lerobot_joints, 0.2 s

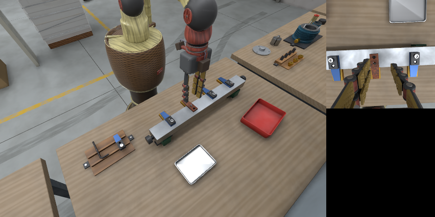R joints 26 11 30 88 -1 45 -7, 565 -268 1061, 8 -6 -100, -31 -95 3, 43. Torso joints 274. Base. Camera 720 -649 1501, -37 48 -80, 81 59 -3
{"j1.pos": 26.3, "j2.pos": 10.7, "j3.pos": 30.1, "j4.pos": 88.2, "j5.pos": -1.3, "j6.pos": 45.3, "j7.pos": -7.3, "grip.pos": 33, "t1.pos": 273.6, "forward.pos": 0.0, "left.pos": 0.0, "turn_left.pos": 0.0}

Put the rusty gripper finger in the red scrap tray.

{"j1.pos": 25.4, "j2.pos": 15.7, "j3.pos": 29.8, "j4.pos": 85.1, "j5.pos": 0.0, "j6.pos": 48.8, "j7.pos": -7.3, "grip.pos": 33, "t1.pos": 273.5, "forward.pos": 0.1, "left.pos": 0.0, "turn_left.pos": 0.0}
